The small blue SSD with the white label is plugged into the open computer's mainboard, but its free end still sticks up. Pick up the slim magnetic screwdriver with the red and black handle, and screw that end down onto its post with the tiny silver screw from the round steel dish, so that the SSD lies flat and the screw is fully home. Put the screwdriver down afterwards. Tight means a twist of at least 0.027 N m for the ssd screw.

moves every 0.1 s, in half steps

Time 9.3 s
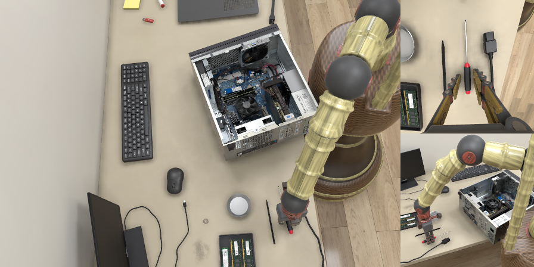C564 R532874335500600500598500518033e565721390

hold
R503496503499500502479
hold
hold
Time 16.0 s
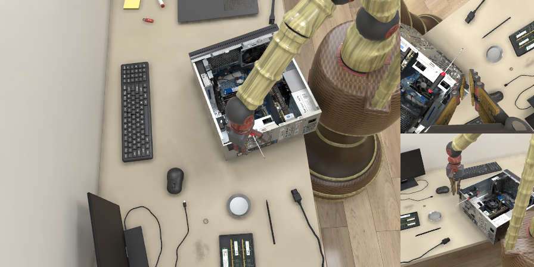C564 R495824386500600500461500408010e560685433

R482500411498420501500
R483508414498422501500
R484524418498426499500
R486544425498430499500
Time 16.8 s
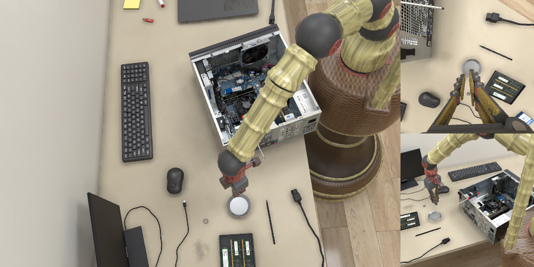C564 R488844355501600501555500417010e548706411

R494590463498460501500
R497590476498472501500
R499582489498484501500
R502568499
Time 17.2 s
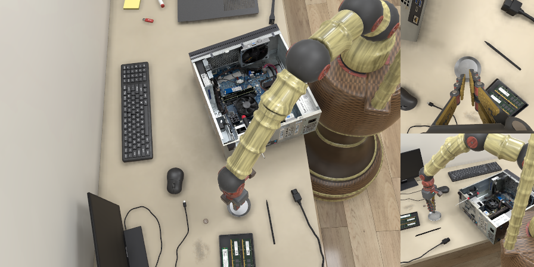C564 R486862350501600501570500428010e542720404

R503546503
R503524505
R501508502
hold
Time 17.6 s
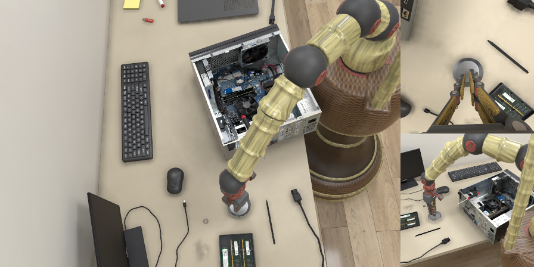C564 R487868350501600500569500428010e541725402

hold
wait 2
R501496502500494500500
R501500502500486500500
R503504503500476500500
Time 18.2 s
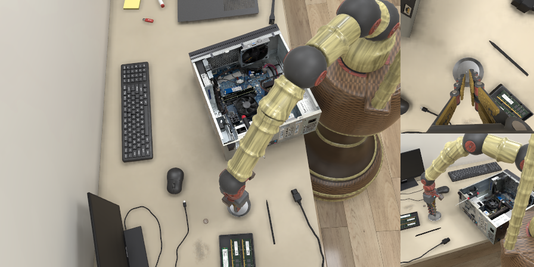C564 R486868350501600500574500433010e541725402

R503506503500470500500
R503506503500468500500
R503506503499470502500
R503506503499476502500
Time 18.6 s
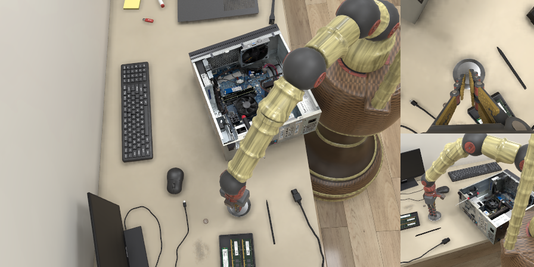C564 R487871350500600500587500451010e540726402

R504506501500482500500
R502504501
hold
hold
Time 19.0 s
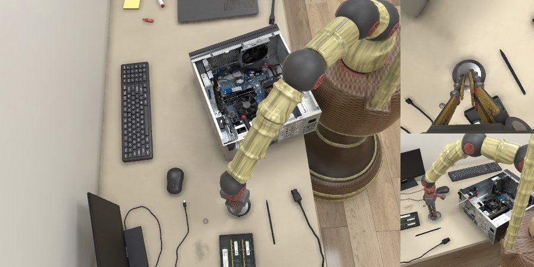C564 R487872350500600500590500456010e540727401

hold
R503496503
hold
hold
R502496501
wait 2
R502498501
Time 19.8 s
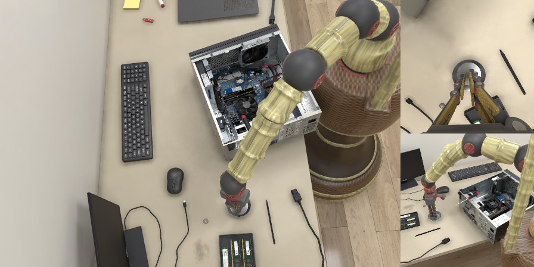C564 R487872350500600500589500455010e540727401

R502500501
R502502501
R502502501
R502500501
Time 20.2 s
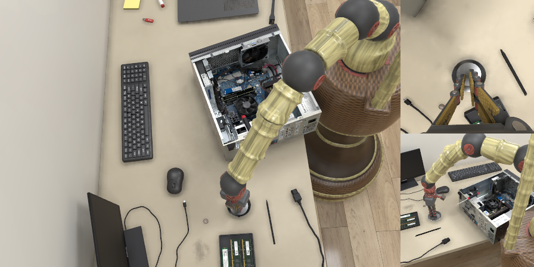C564 R487873350500600500589500455010e540728401

R502500501
R502500501
R504502501
hold
R503500503
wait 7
R503494503
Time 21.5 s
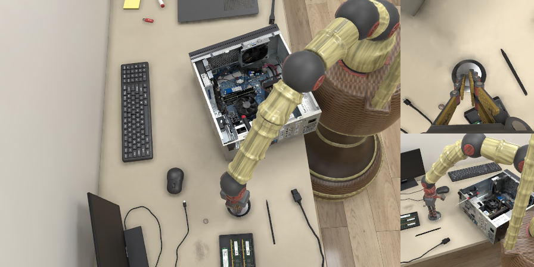C564 R487873350500600500590500455010e540729401

R503488503
R501486502
R502488501
R503492503
